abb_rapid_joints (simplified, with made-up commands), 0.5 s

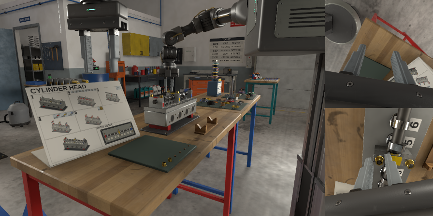R joints 99 57 -123 85 -65 7 22, 506 -512 190, 0 0 -100, -99 -11 0, 22. L joints 119 40 -118 124 -71 14 -97, 447 280 335, 0 1 -100, 100 5 0, 48. Torso joints 934. Base. Camera 196 679 343, 27 -94 -21, -96 -28 0
T_ROB_R: MoveAbsJ [99.3,57.5,-123.2,85.5,-64.9,6.9,21.6], v10, fine, tool0;
T_ROB_R: g_MoveTo 22.3;
T_ROB_L: MoveAbsJ [119.3,40.2,-118.5,123.7,-70.9,13.6,-96.8], v10, fine, tool0;
T_ROB_L: g_MoveTo 47.6;
Set_torso [933.9];
Set_base [0.0,0.0,0.0];

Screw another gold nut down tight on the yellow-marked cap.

T_ROB_R: MoveAbsJ [101.1,56.8,-126.2,85.8,-63.6,8.1,-48.4], v30, fine, tool0;
T_ROB_L: MoveAbsJ [119.6,40.2,-118.4,123.6,-71.1,13.9,-96.9], v10, fine, tool0;
Set_torso [931.8];
